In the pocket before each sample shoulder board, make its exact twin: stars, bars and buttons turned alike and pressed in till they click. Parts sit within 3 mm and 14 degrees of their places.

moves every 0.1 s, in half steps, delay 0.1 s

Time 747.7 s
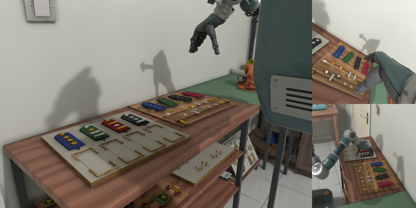C518 R544519478500600500433500574096t515488623i521606624m504606625r487607622l472604602e632512446

B499522505
B499513503
hold
hold
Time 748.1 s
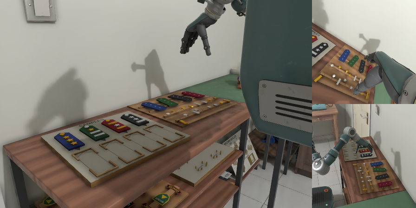C518 R536519472500600500432500573096t515488623i521606624m504606625r487607622l472604602e623512440

hold
hold
hold
hold
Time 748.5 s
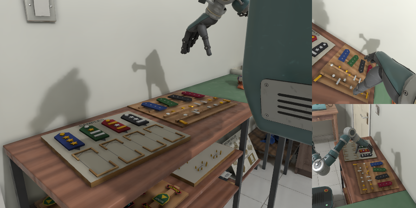C518 R537519473500600500432500573096t515488623i521606624m504606625r487607622l472604602e623512440

hold
hold
hold
Rm500498500
Ri498500500m500481499r500489501l500498501
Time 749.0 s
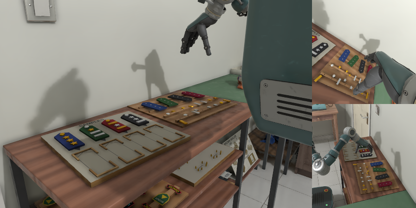C518 R536519473500600500432500573096t515488623i521606624m504606625r487607622l472604602e623512440

Ri496500500m500456485r500458494l502476507
Ri495500500m502445462r502437467l506446496
Rm502458456r503449447l507439468
Ri498500500m502482468r502476456l505461455
